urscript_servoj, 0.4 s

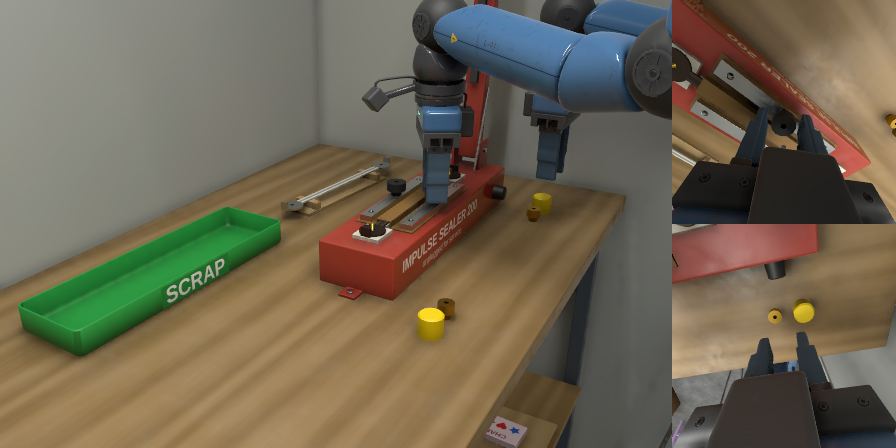R joints -15 -5 107 0 -102 14, 392 -134 87, 0 0 -100, 2 -100 0, 30. L joints -22 15 83 0 -98 -126, 499 49 90, 0 0 -100, -53 85 0, 37. Torso joints 801. Camera 122 881 428, 50 -77 -40, -84 -54 -1
servoj([-0.2584, -0.0911, 1.8708, -0.0026, -1.7803, 0.2387]) # right
rq_move(173) # right
servoj([-0.3787, 0.2664, 1.4475, 0.0017, -1.7129, -2.2048]) # left
rq_move(155) # left
set_torso([0.801])

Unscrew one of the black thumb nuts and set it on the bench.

servoj([-0.3791, 0.2637, 1.4505, 0.0010, -1.7133, -1.8869]) # left
rq_move(255) # left
